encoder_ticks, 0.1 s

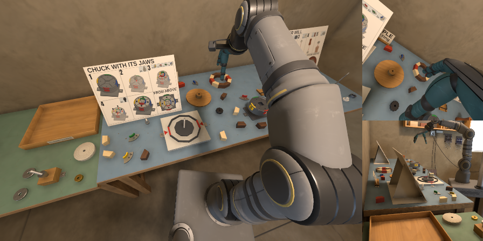R joints -2 -7 5 86 -4 64 7, 462 50 1157, 0 0 -100, 100 0 0, 81, tips 13 -10 103, 18 89 104, 3 90 105. Torso joints 467. Base. Camera 12 165 1430, 59 5 -81, 8 -100 0
2030,1965,2102,3029,2006,2779,2128,81,13,-10,103,18,89,104,3,90,105,467,0,0,2048

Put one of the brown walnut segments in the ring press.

2032,1961,2093,3047,2020,2764,2103,80,13,-4,104,18,83,105,3,84,105,467,0,0,2048
